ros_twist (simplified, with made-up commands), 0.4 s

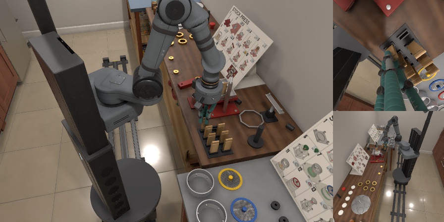R 323 -264 884, 0 0 -100, 90 -44 0, 14. Base. Camera -219 -708 1648, 42 55 -72, 79 -62 -1

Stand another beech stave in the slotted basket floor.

twist: {linear: {x: 0.088, y: 0.065, z: 0.116}, angular: {x: -0.07, y: -0.03, z: -0.46}}
gripper: {position: 0.000}
cmd_vel: {linear: {x: 0.000, y: 0.000}, angular: {z: 0.000}}
